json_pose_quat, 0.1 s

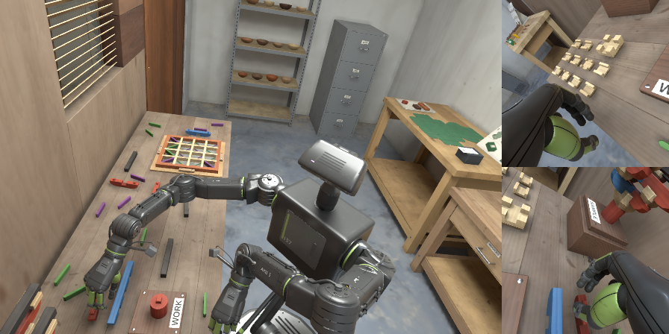R 640 -243 93, 7 4 -100, 90 43 8, 20, tips 14 29 124, 24 64 125, 7 65 125, -10 40 66, -21 39 60. L 418 10 93, 1 1 -100, -91 -41 -1, 21, tips 15 -29 125, 23 -65 125, 6 -65 125, -10 -41 66, -21 -39 59. Base. Camera 794 377 984, -61 -58 -54, -75 65 14
{"right": {"position": [0.640, -0.243, 0.093], "rotation": [0.019, 0.534, 0.845, 0.035], "gripper": 0.020, "thumb": [0.014, 0.029, 0.124], "index": [0.024, 0.064, 0.125], "middle": [0.007, 0.065, 0.125], "ring": [-0.010, 0.040, 0.066], "little": [-0.021, 0.039, 0.060]}, "left": {"position": [0.418, 0.010, 0.093], "rotation": [0.004, -0.840, 0.542, 0.000], "gripper": 0.021, "thumb": [0.015, -0.029, 0.125], "index": [0.023, -0.065, 0.125], "middle": [0.006, -0.065, 0.125], "ring": [-0.010, -0.041, 0.066], "little": [-0.021, -0.039, 0.059]}, "base": [0.000, 0.000, 0.000]}

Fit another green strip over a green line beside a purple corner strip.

{"right": {"position": [0.642, -0.292, 0.092], "rotation": [0.033, 0.639, 0.767, 0.041], "thumb": [0.015, 0.029, 0.124], "ring": [-0.010, 0.040, 0.065]}, "left": {"position": [0.417, -0.008, 0.092], "rotation": [0.001, -0.765, 0.644, -0.003], "ring": [-0.010, -0.041, 0.065]}}
